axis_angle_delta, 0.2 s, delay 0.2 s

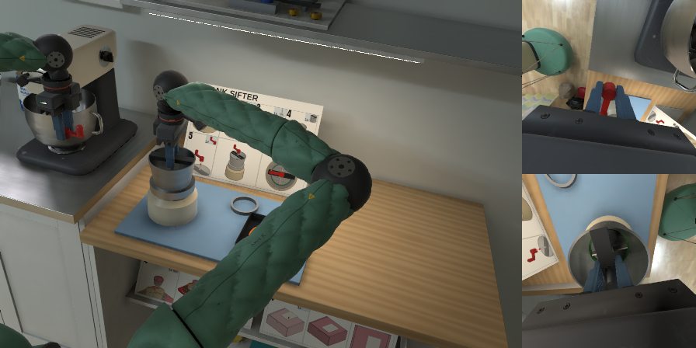R 757 -209 188, 0 0 -100, -99 11 0, 22. L 735 61 255, 0 0 -100, 97 -25 0, 23. Camera -309 -424 872, 84 -2 -55, 4 -100 9

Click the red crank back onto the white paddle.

right position: -0.1 0.0 -0.1; rotation: 0.00 0.00 -1.00 47.0; gripper: 0.0
left position: 0.0 0.0 0.0; gripper: 0.0
